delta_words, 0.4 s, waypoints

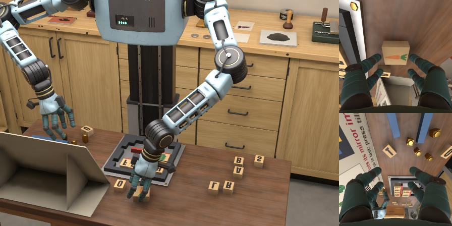R -362 860 1317, 32 94 -10, 27 1 96, 57, tips 19 -37 131, 19 37 131, -19 36 131, -19 -36 131. L -102 957 1127, -34 94 0, -1 0 -100, 57, tips 19 36 131, 19 -37 131, -19 -36 131, -19 36 131. Base. Camera 991, 0 51 86, 100 0 0

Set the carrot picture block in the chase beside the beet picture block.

R right 0 cw 1 close 1t500500500i500500500m500500500r500500500 L down 2 tipaway 0 open 1t500500500i500500500m500499500r500500500 B501500500
